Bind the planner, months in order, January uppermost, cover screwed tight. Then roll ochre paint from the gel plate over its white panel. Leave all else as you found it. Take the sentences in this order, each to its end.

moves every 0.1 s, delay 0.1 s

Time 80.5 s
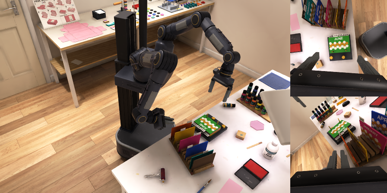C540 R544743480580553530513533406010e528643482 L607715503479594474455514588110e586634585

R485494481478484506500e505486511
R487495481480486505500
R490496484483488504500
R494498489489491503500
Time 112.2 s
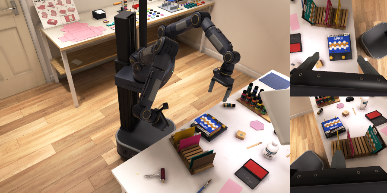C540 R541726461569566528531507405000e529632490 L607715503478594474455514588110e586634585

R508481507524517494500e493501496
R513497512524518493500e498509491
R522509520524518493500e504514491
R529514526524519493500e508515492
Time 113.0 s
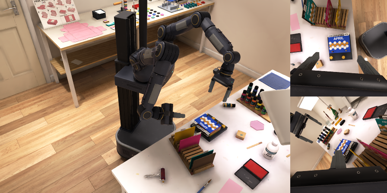C540 R560726475592533521493566425000e529636487 L607715503479594474455514588110e586634585

R534516529524518494500
R533516529523518494500
R533516529523518493500e518529494
R534516529524518493500
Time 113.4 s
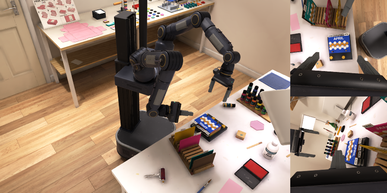C540 R574733487598520505485588455000e534644484 L607715503479594474455514588110e586634585

R531514526521516494500
R526512522518514496500
R516508514512509497500
R509504508507505498500
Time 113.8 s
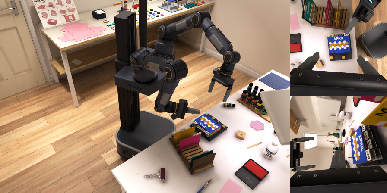C540 R586739496598513488485598486000e541656483 L607715503479594474455514588110e586634585

R503501503
R501499502
hold
hold
R498499500498499500510
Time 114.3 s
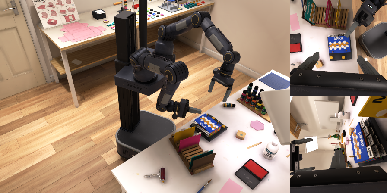C540 R588740497598512486486599490000e542659482 L607715503479594474455514588110e586634585

R495499498496497501500
R490498493491493502500e500491502
R484497489486490504500
R479496485481486505500
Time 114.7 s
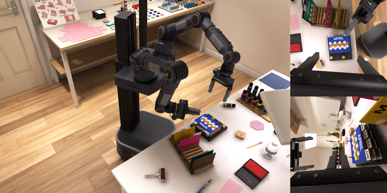C540 R585740495599513491485597481010e542658483 L607715503479594474455514588110e586634585

R475496482478484506500
R474494481478483506500
R473493480477482507500e494482505
R473493481477482507500e496483506
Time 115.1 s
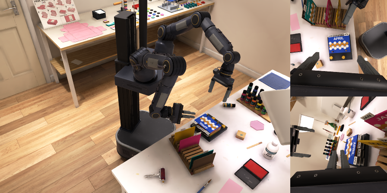C540 R575738487597522508485585449010e539651483 L607715503479594474455514588110e586634585

R474493482477483506500e497485506
R474493481477483506500e496487505
R474494481477483506500e497488505
R474496480476482506500
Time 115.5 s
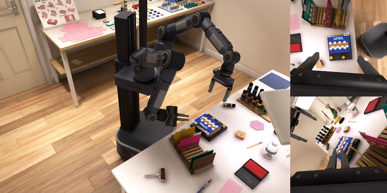C540 R564735479591536522495562422010e537644486 L607715503478594474455514588110e586634585

R474498481476482506500
R474499480477482507500
R474501481477483507500
R474505480477483506500e502500501
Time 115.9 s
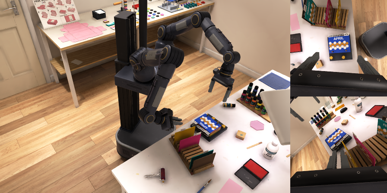C540 R553735471580552530513534407010e535640487 L607715503479594474455514588110e586634585

R475508481478483506500
R478510483480485506500
R481510485483488505500
R487508490488492503500
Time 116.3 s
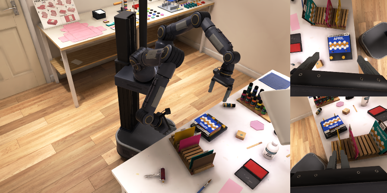C540 R544739463568568528533507406010e536640487 L607715503479594474455514588110e586634585

R493504496494495501500
R498501500497498501500
R499499501
hold
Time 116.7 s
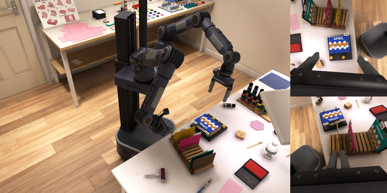C540 R541741460565572527538500408010e535641487 L607715503479594474455514588110e586634585

hold
R501500501
R502502502
R506507504501500499500
R510511506
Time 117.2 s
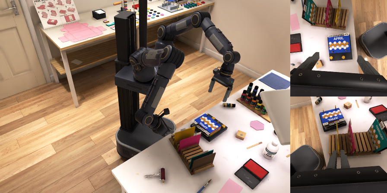C540 R542741460565572526538500408010e536641487 L607715503479594474455514588110e586634585

R514516507e511512499
R517517508e513513501
R516516508
R513514507
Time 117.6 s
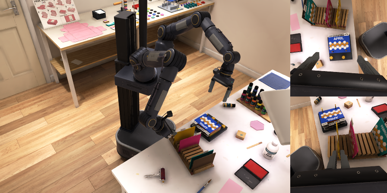C540 R547747463565571527538500408010e539645487 L607715503479594474455514588110e586634585

R508508505
R504504503
R501500502
R500499501500500500490
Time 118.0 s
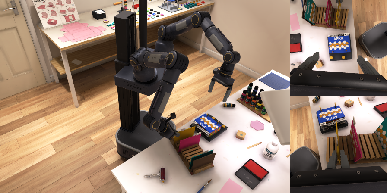C540 R551751464565571527538500408010e541648487 L607715503479594474455514588110e586634585

hold
hold
hold
hold
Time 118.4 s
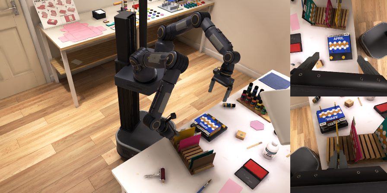C540 R551751464565571527538501408003e541648487 L607715503479594474455514588110e586634585

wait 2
R499495501
R499488501
R499471501
R499456501501501499500e495468516
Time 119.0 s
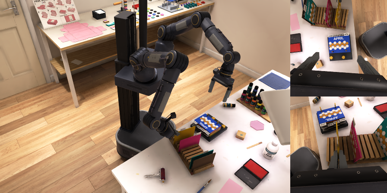C540 R551750464565571527538501408003e541646487 L607715503479594474455514588110e586634585

R499445501504504498500e492464519
R499445502509507497500e488469515
R500456502516511496500
R502473504521515495500
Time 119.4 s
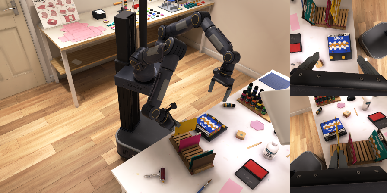C540 R551730464568568528533505406003e537632494 L607715503478594474455514588110e586634585

R509491509524517493500
R516502515524518493500
R521508521524518493500
R524510524524518493500e507515493
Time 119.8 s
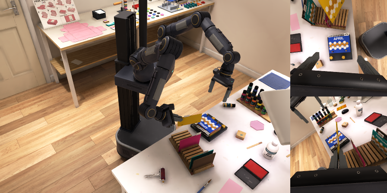C540 R554724467580553530513533407003e534633492 L607715503479594474455514588110e586634585

R526511525524518493500e510516494
R527512525524518494500
R527511525524518494500
R527512526524518494500
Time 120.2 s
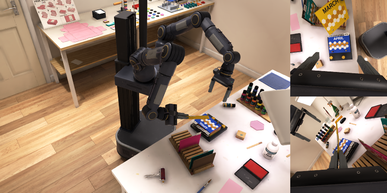C540 R565729477591535523495563422003e537639489 L607715503479594474455514588110e586634585

R526512526524518493500
R525512525523518493500e512523494
R526511525524518494500
R526512526524518494500
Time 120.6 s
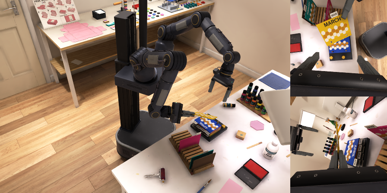C540 R576734486598521508486586451003e540647486 L607715503479594474455514588110e586634585

R524511523522516494500
R519509519518513495500
R513505514512509496500
R506502508506505498500
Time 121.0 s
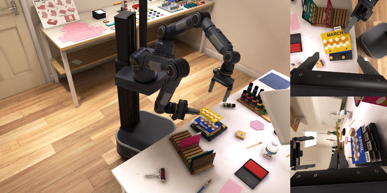C540 R586739496599513490486598484003e543657484 L607715503479594474455514588110e586634585

R502500504
hold
R500499501500500500500
hold
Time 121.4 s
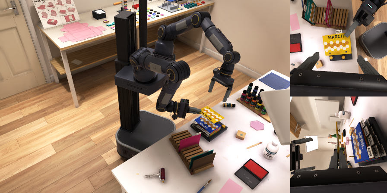C540 R588740497598512487487599490003e544659484 L607715503479594474455514588110e586634585

hold
R499500501
R499503501
R498508501
R498512500e505514499
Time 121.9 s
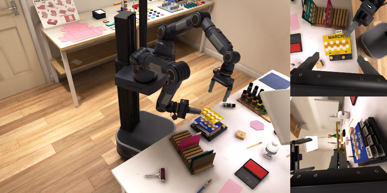C540 R587741497598512487487599490003e544660484 L607715503479594474455514588110e586634585

R499515500
R500517501
R499518502
R499516502
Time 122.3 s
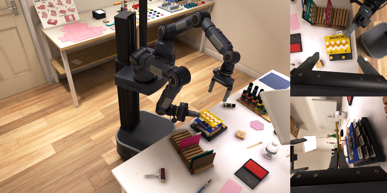C540 R587748497598512487487599490003e546666483 L607715503479594474455514588110e586634585

R500514501
R500511501
R499507501
R499504501500500500510
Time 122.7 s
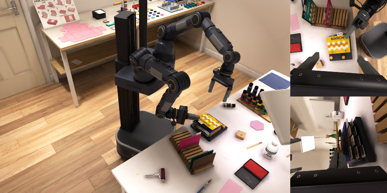C540 R587753497598512486487599490003e546673482 L607715503479594474455514588110e586634585

R500501501500500500507
hold
hold
R499499501
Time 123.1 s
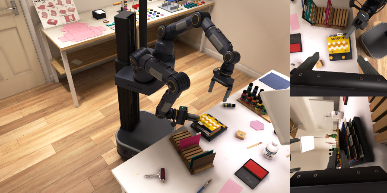C540 R587754497598512486487599490010e546674482 L607715503479594474455514588110e586634585

R496499501
R492498502e492502495
R483497503e483502489
R474496505e474504484
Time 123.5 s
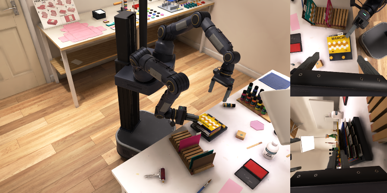C540 R585754497598512486487599490010e545675481 L607715503478594474455514588110e586634585

R467495505e466505481
R467494505e460505481
R474495501498498500500e470500487
R483495495495496501500
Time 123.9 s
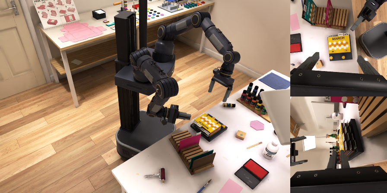C540 R572752499598512486486599490010e531676474 L607715503478594474455514588110e586634585

R491493484490493503500
R493491473485489504500
R494486463480485505500
R493484460478484505500e502462509
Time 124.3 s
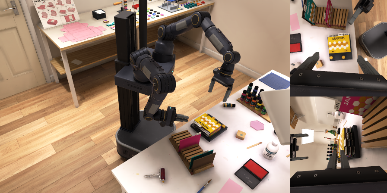C540 R568749490599515496485595472010e527669473 L607715503478594474455514588110e586634585

R493483459477484506500e504466511
R493482456477483506500
R494483457478483506500
R493483457477483506500
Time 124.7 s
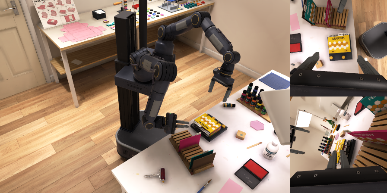C540 R566743472596525514488579440010e528654477 L607715503479594474455514588110e586634585

R493485458477484506500
R493487458477484506500e503495503
R494489458477483506500
R494491458477483506500
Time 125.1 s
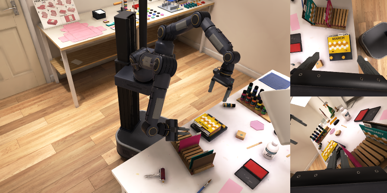C540 R563737454588540526500555416010e527648479 L607715503479594474455514588110e586634585

R493495457477484505500
R493498457477484505500
R493503458477483506500
R494507459478484506500e500526491
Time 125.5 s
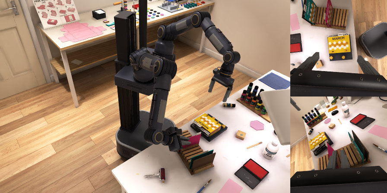C540 R560736436577556531519526405010e527652478 L607715503479594474455514588110e586634585

R494510463480486505500e499528491
R495511469482488504500
R497508480488492502500
R498504490494496501500
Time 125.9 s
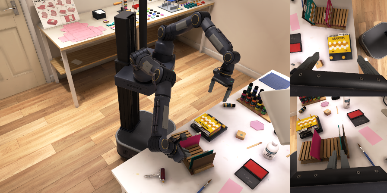C540 R558740421567569528537503407010e526661474 L607715503479594474455514588110e586634585

R499501497
hold
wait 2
R501500502
R502502503
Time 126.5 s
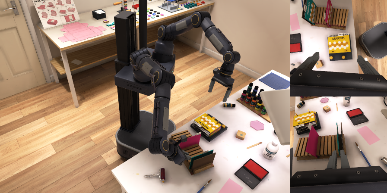C540 R558741420566570528538500408010e526664473 L607715503479594474455514588110e586634585

R506506505499500500500
R510510506
R515514508
R516517509
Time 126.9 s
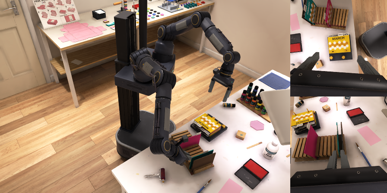C540 R560744421566570527538500408010e527665474 L607715503479594474455514588110e586634585

R515516508
R513513507
R509507505
R505503503
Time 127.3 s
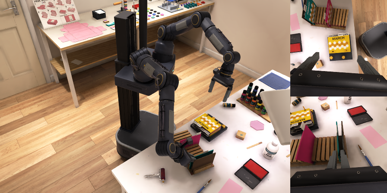C540 R566750423566570527538500408010e530668474 L607715503479594474455514588110e586634585

hold
R500499502500501500490
R499499502
hold
